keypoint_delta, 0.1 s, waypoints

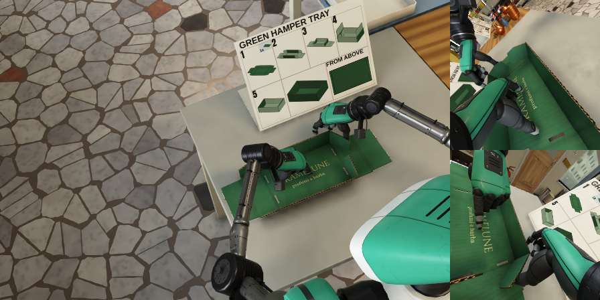R 161 1284 890, -6 100 2, -93 -6 37, 49, tips 14 3 124, 15 91 126, 6 43 74, -10 40 66, -21 39 59. L 44 1312 759, -3 100 1, -93 -2 -37, 60, tips 14 2 126, 14 -101 125, 6 -45 63, -10 -42 56, -22 -42 51. Base. Camera 1327, -10 83 55, 99 12 0

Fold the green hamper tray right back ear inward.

R470502482490501489515501516t501499500i500499499m500500500r500500500l500500500 L499511500510498501483500490t502494501i502512503m500501500r500501501l500500500 B500500500
